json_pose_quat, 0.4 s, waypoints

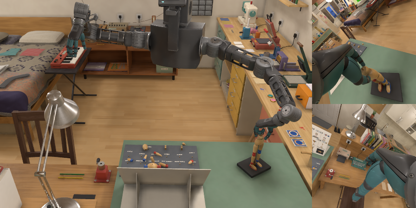R 478 -434 610, 0 0 -100, 100 0 0, 96, tips 15 -12 123, 21 106 124, 4 106 125, -13 107 122. L 448 575 227, -1 -2 -100, 23 97 -3, 20, tips 15 -23 124, 15 -71 125, 6 -44 69, -10 -41 61. Base. Camera 1794 386 1186, -82 -24 -52, -28 96 0
{"right": {"position": [0.478, -0.434, 0.610], "rotation": [0.000, -0.707, -0.707, 0.000], "gripper": 0.096, "thumb": [0.015, -0.012, 0.123], "index": [0.021, 0.106, 0.124], "middle": [0.004, 0.106, 0.125], "ring": [-0.013, 0.107, 0.122]}, "left": {"position": [0.448, 0.575, 0.227], "rotation": [0.003, -0.115, -0.993, 0.012], "gripper": 0.020, "thumb": [0.015, -0.023, 0.124], "index": [0.015, -0.071, 0.125], "middle": [0.006, -0.044, 0.069], "ring": [-0.010, -0.041, 0.061]}, "base": [0.000, 0.000, 0.000]}

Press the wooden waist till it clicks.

{"right": {"position": [0.479, -0.434, 0.610]}, "left": {"position": [0.448, 0.581, 0.250], "rotation": [0.015, -0.071, -0.997, 0.017], "gripper": 0.021, "thumb": [0.015, -0.022, 0.124], "middle": [0.006, -0.044, 0.073], "ring": [-0.010, -0.040, 0.066]}}
